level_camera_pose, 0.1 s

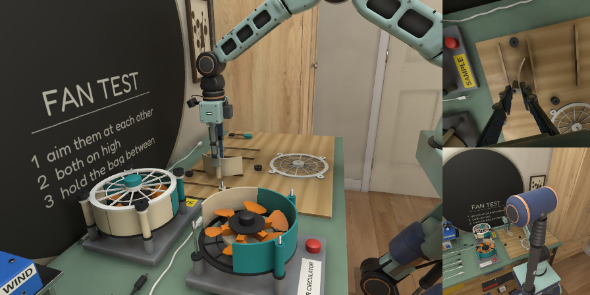R -32 347 819, 0 100 0, 30 0 95, 23. Base. Camera 442, -2 36 93, 100 6 0
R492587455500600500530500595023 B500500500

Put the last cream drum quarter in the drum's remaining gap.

R492576450500600500534500594000
